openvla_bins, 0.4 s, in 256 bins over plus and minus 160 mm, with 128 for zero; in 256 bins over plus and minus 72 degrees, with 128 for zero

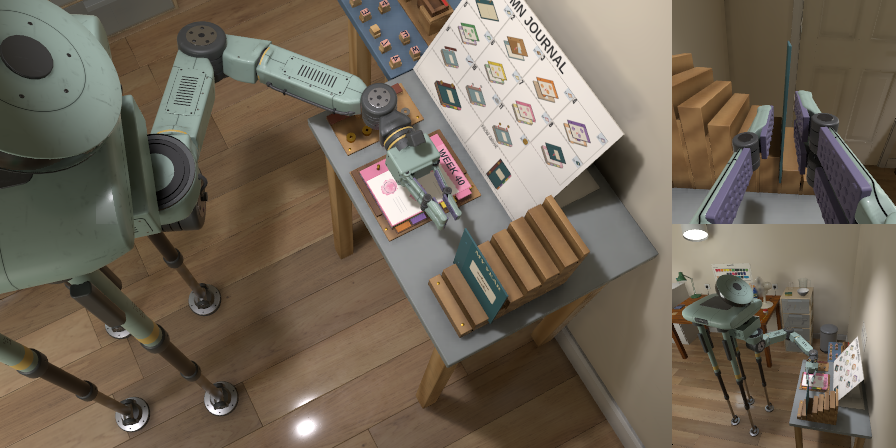R 196 -19 1359, 47 82 -33, -88 42 -20, 18. Base. Camera 2198, -3 -37 -93

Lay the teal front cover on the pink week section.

130 133 125 130 132 127 38 128 128 128
